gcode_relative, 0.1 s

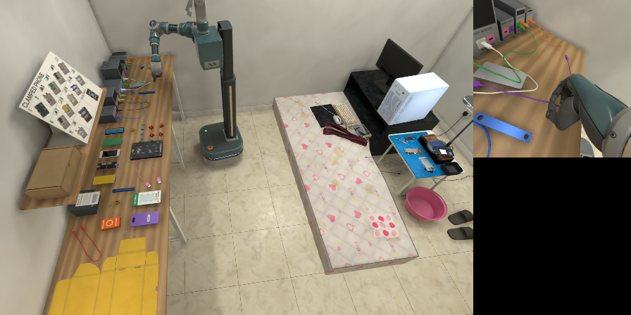R 460 -170 58, 26 -3 -97, -13 -99 0, 0, tips 18 39 107, 19 51 109, 7 45 63, -10 43 56, -22 42 51. Base. Camera 262 1647 1305, -15 -58 -80, -97 26 -1

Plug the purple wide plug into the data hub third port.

G91 G1 X-11.4 Y0.9 Z13.8
M100 (thumb) 0.6 1.0 -1.0
M100 (index) 0.4 -1.0 -1.0
